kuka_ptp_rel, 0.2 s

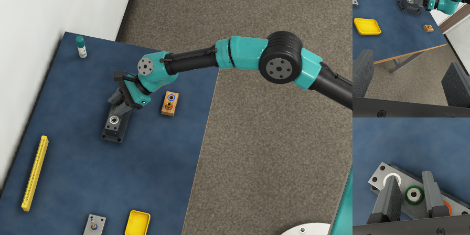R joints -8 67 54 41 27 102, 885 -29 77, 55 61 -57, 74 -67 0, 31. L joints 37 14 130 91 56 52, 441 335 204, 77 -58 -27, -42 -77 48, 94. Camera 397 712 1672, 17 -43 -89, -92 -40 2

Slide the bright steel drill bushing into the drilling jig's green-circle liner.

R: PTP_REL {A1 -0.13, A2 -0.35, A3 0.16, A4 -0.34, A5 0.07, A6 0.45}
R: GRIP(31.7)
